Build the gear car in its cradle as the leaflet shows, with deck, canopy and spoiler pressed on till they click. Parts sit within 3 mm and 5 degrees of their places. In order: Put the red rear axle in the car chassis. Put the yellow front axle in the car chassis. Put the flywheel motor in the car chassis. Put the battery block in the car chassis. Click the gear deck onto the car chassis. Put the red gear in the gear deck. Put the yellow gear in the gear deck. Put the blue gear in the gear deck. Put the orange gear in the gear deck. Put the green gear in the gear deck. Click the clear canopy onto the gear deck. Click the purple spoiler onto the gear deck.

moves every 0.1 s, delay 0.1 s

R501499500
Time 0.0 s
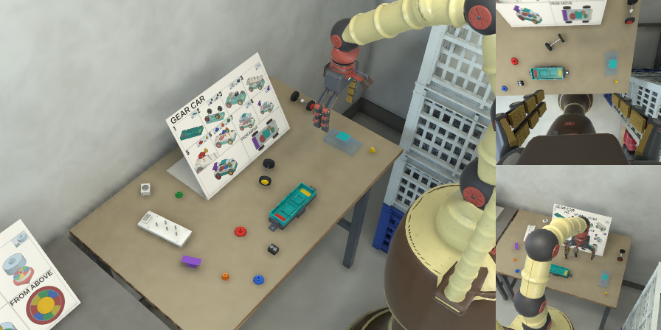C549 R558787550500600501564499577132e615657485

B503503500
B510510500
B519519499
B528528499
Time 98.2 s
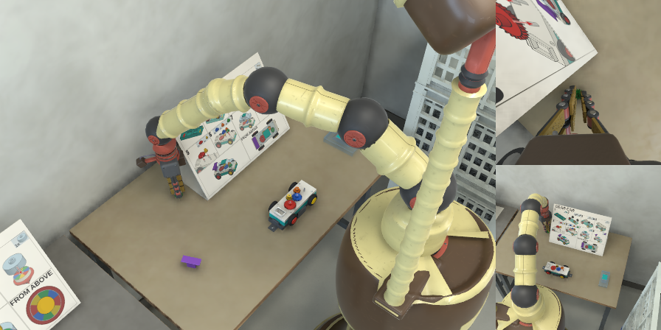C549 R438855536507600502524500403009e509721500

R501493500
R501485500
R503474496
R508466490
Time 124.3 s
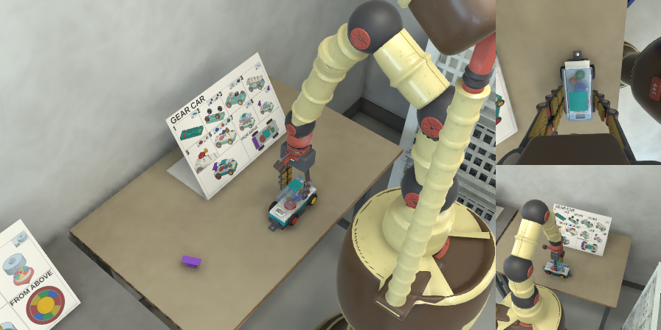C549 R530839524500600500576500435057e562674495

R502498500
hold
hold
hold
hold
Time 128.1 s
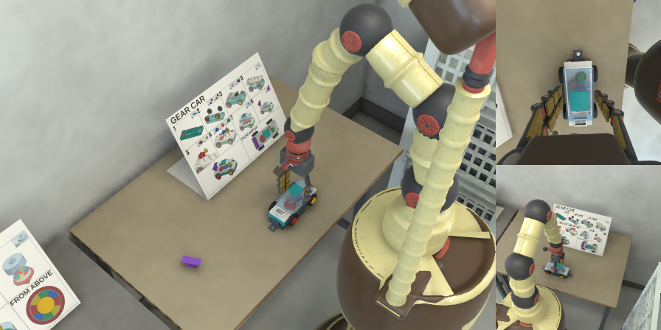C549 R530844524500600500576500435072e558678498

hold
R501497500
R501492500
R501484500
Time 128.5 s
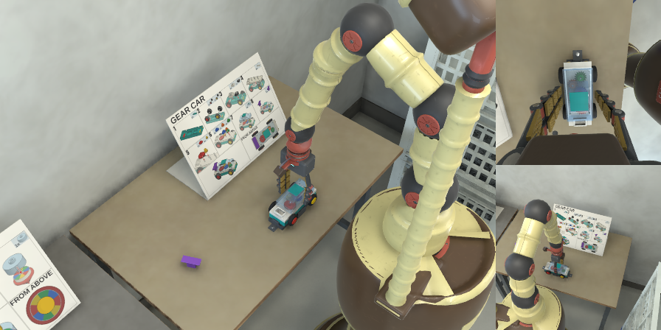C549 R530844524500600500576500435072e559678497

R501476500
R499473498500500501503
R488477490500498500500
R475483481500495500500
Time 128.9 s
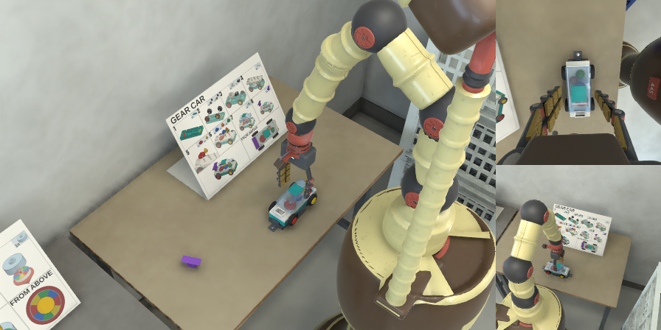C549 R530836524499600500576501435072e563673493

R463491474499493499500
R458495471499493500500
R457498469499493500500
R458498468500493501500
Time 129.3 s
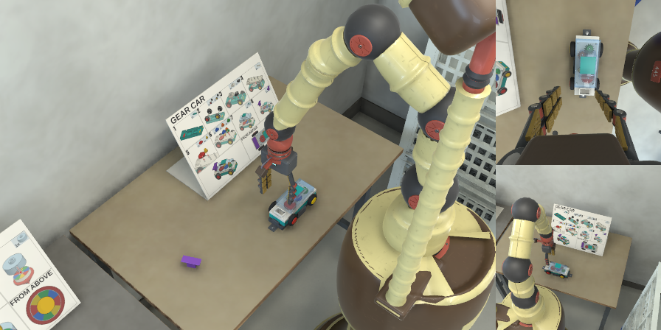C549 R514832513500600501582500443075e559672486

R458499468499493501500
R458499469499493501500
R457499470499493501500
R457499470499493501500
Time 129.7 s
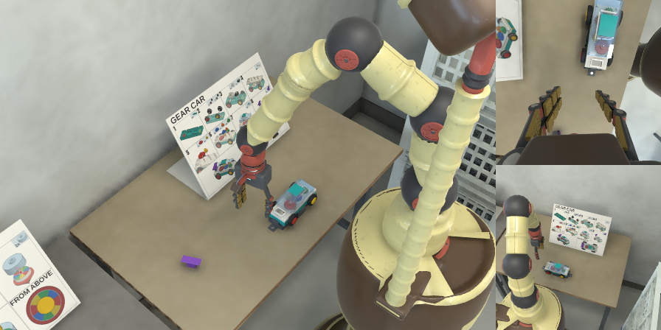C549 R498832502501600501587500450075e549674480

R457499469499493501500
R458499469499493501500
R457499469499493501500
R457501469499493501500
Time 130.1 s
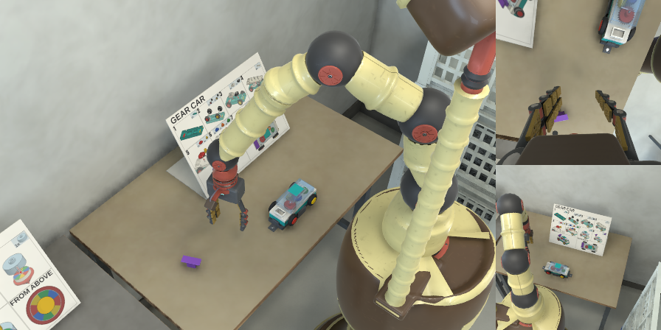C549 R480832490500600501591500459075e540678474

R457506469499493501500
R459511471499493501500
R466519475500493501500
R473524480500494501500
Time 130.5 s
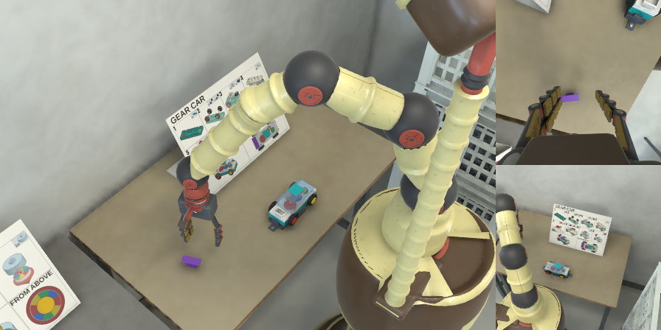C549 R462834477501600500595499468075e529685468

R485524488499496501500
R494518495499497502500
R500510500
hold
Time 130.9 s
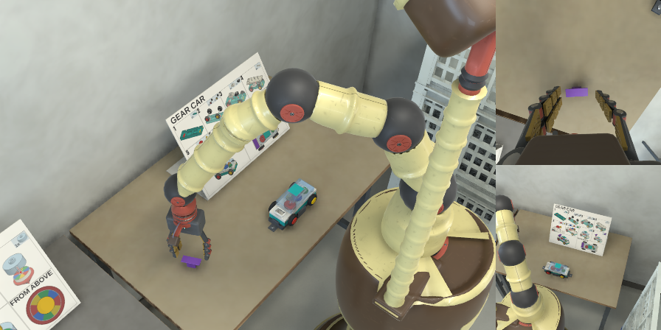C549 R454844472501600500597500475075e521693466

hold
R501498500500500500500
hold
hold
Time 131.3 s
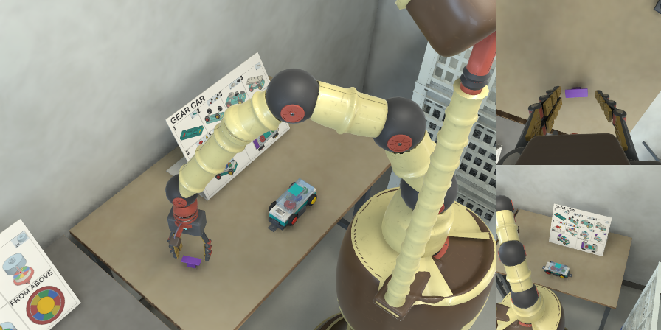C549 R454845472500600500597500475075e521694466

R498505498
R496512496
R496516497
R498514499
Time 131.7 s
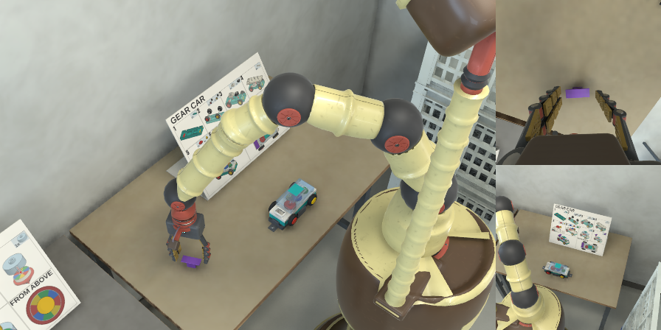C549 R452848471500600500597500475075e519696465

R501507500
hold
R502498500
R502498500500500500469
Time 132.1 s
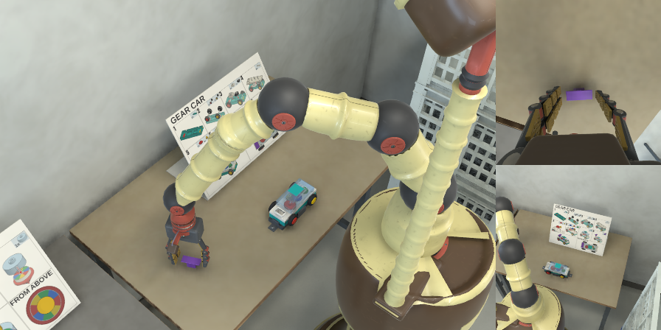C549 R452851471500600500597500475075e517699465

hold
hold
hold
hold
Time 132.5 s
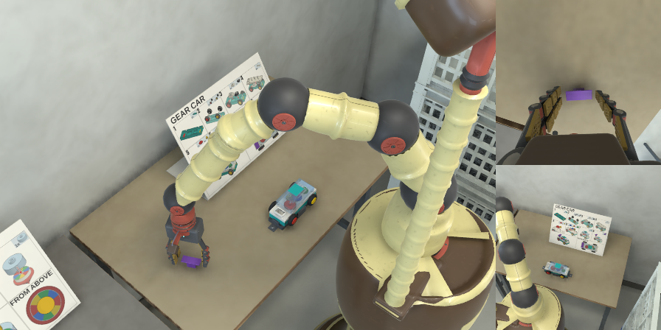C549 R452852471500600500597500475072e517699465

hold
hold
hold
hold
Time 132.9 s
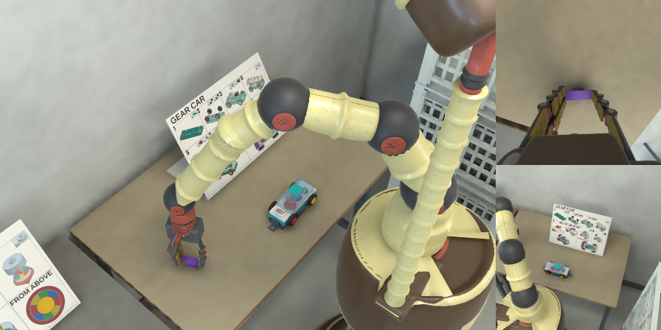C549 R452851471500600500597500475055e517699465

hold
R501497500
R501490500
R502480500
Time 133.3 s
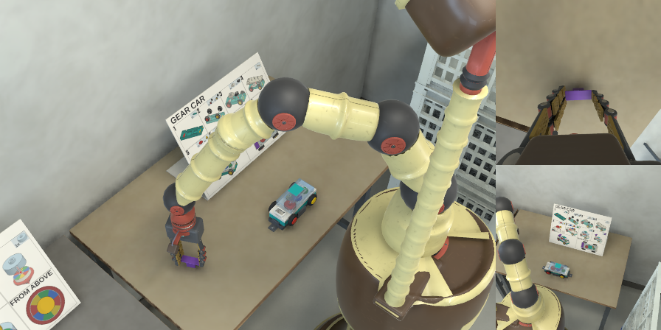C549 R452851471500600500597500475054e517699465

R504466502500502501500
R508455504500505500500
R516451510500507500500
R527455516500508499500
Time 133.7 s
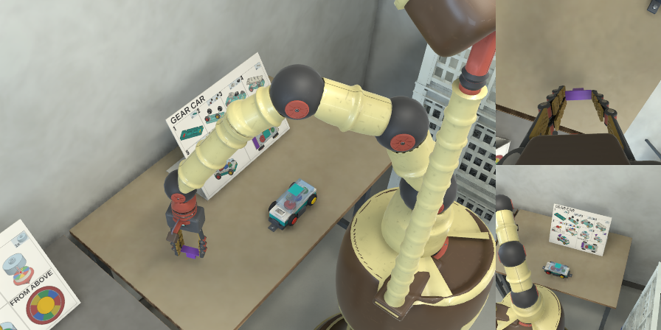C549 R454837472499600500596501471054e523691465

R538468523500508499500
R545480527500508499500
R549491529500509499500
R550496530500509499500
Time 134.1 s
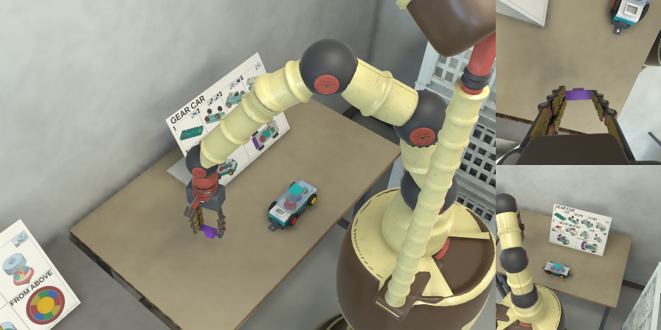C549 R469826481499600500592501460054e537678469

R551499530500508499500
R550499530500508499500
R550499530501508499500
R551500530501508499500
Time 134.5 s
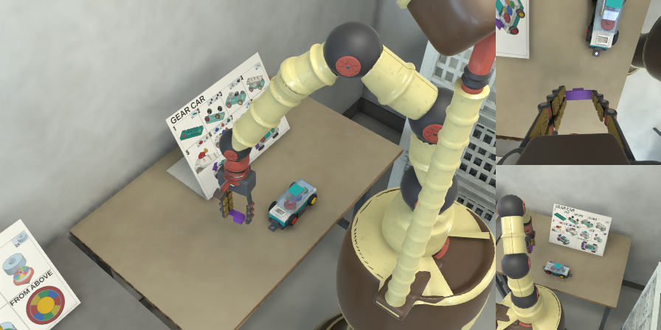C549 R487826491499600499587501451054e548673474

R550502530501508499500
R550506529500508499500
R545513527501508499500
R539519523501507499500
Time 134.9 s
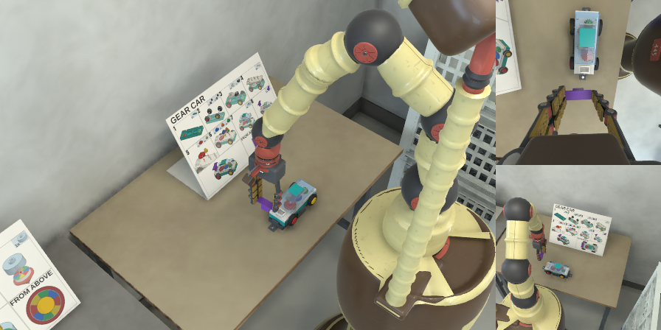C549 R507827503499600499581500441054e558670479

R525521515501505499500
R512519507
R504511501501501500500
R502504500
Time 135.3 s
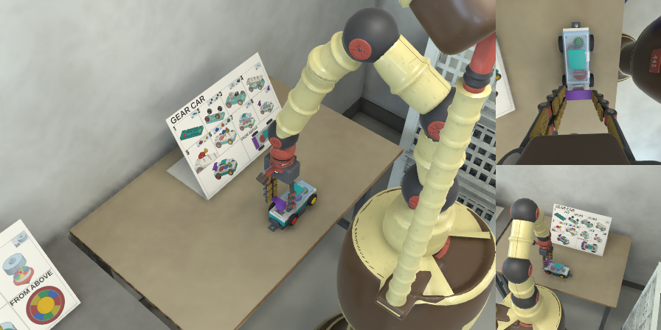C549 R518836510500600500576500435054e558673485

R501498500
hold
hold
hold
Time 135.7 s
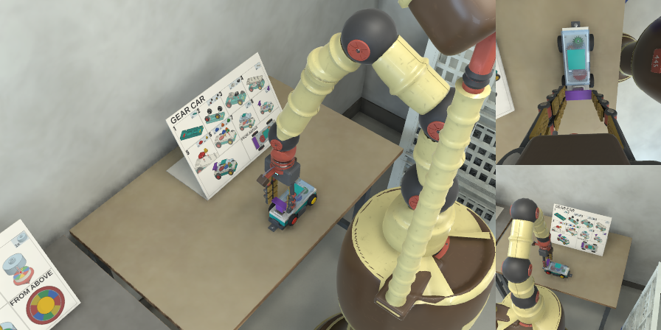C549 R518836509499600500576501435054e557673485

R500502500
R499504500
R500505500
R501505500
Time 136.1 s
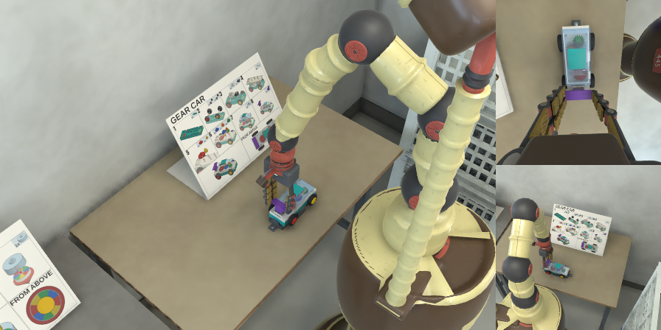C549 R517837509500600500576500435054e556674486

R502505500
R502506500
R502509500
R502513500
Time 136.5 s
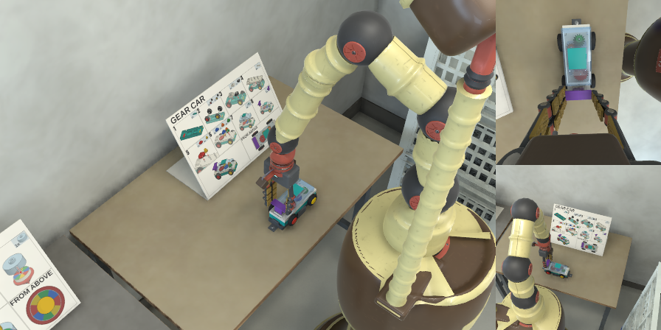C549 R517839509499600501576501435054e555675486

R502516500
R501518500
R501513501
hold
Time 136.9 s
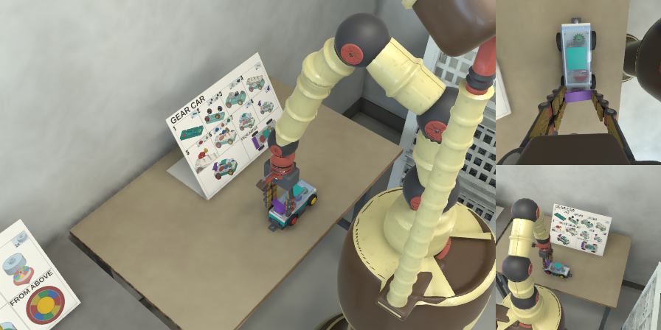C549 R517841509499600501576501435053e554676487

R501507500
R501502501
R501497501
R502493500
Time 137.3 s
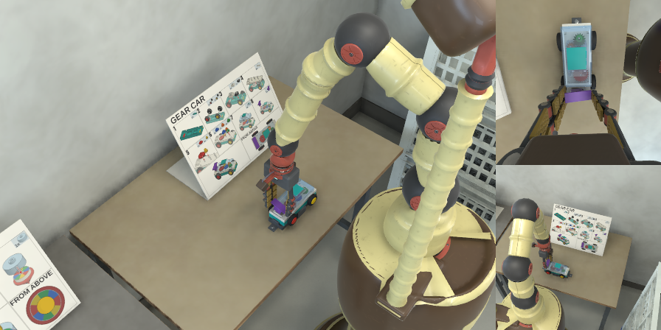C549 R517841509499600501576501435053e554676487

R502493499
hold
hold
hold
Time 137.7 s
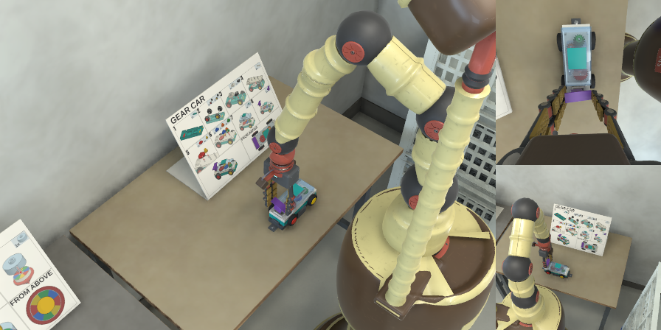C549 R517839509500600500576500435053e555675486

R501493501
R501489501
R501490500
hold
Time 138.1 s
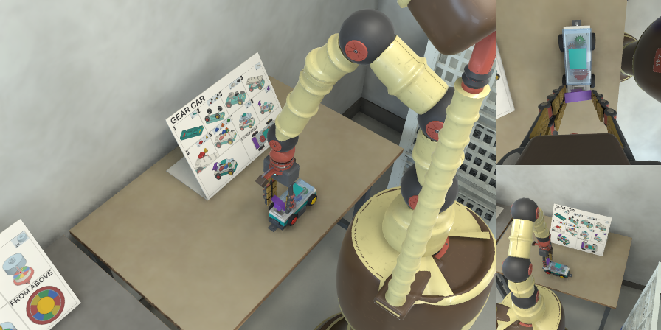C549 R517837510499600500576501435053e557674486

hold
R501499501
hold
hold
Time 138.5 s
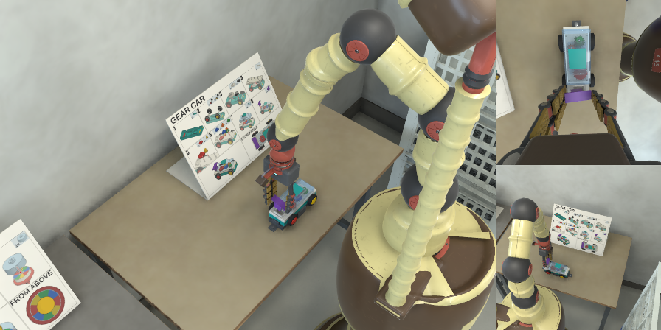C549 R517836509500600500576500435053e557673485

R505498503494500504500
R508497507489500508500
R509497510488500511500
R507498509490500509500
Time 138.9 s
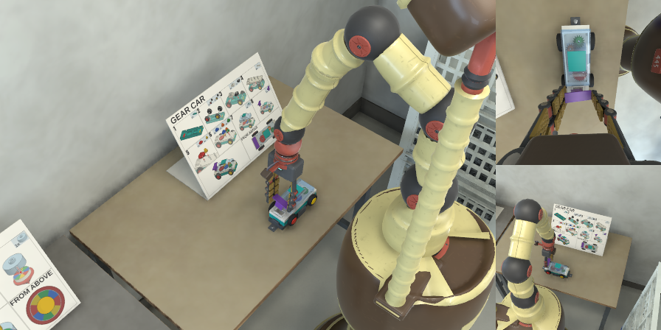C549 R519836511493599491576499435053e560674489

R504501505494500506500
R502505501
R501508500
R501511500
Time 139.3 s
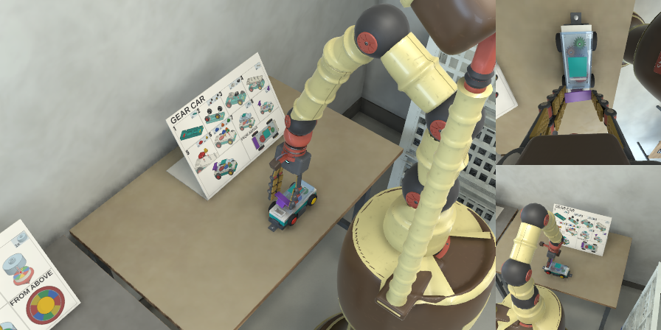C549 R520836513486597483576500435053e565676493

R501514500
R502511501
R504510501
R504513501
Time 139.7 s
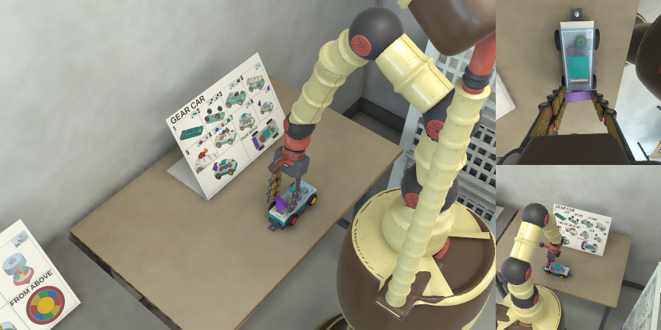C549 R520840513486597483576500435053e563678494

hold
hold
R503507500
R503501500
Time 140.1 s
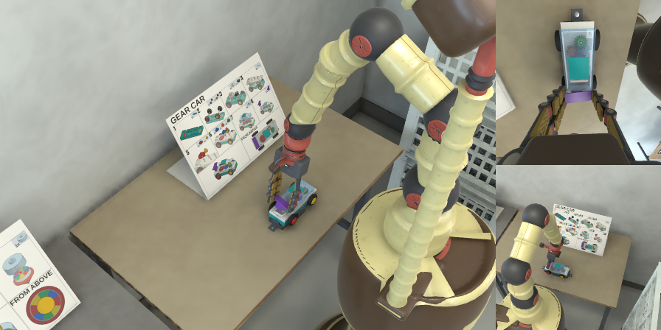C549 R520840513485597483576500435053e562679495

R503496500
R504491500
R504491501
R503494500
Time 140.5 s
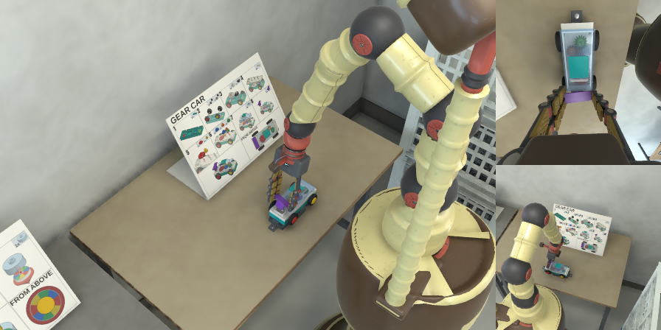C549 R520838513486598484576500435053e564677494

hold
hold
hold
hold
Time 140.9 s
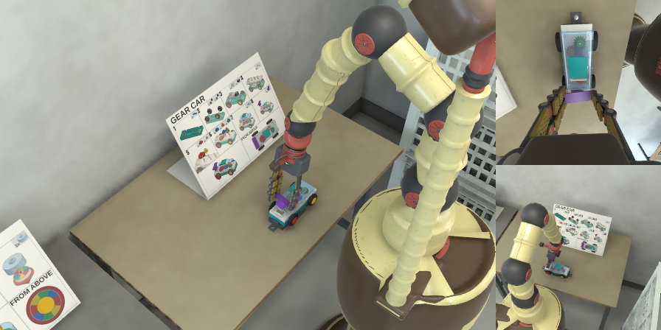C549 R520838513486598484576500435053e564677493

R497488494501500498500
R490479487501500496500
R479481474502499492500
R471493463502498488500
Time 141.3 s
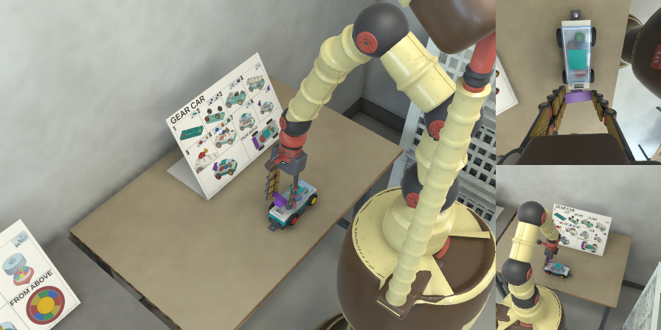C549 R518834511488598485576499435053e564673490

R468509460503498487500
R471521465503498487500
R484534477502499489500
R495539490502499491500
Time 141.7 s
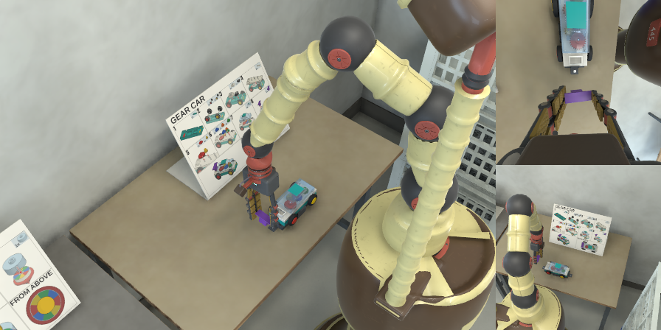C549 R505836496506599489577488437053e547676483

R502534498501500496500
R503522501
R503513500
R502509500500500500521
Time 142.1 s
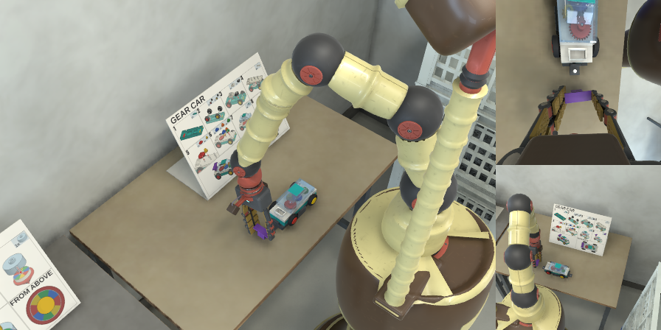C549 R504851494515598491576483437053e534687484

R500505500500500500500
R500501500
hold
hold
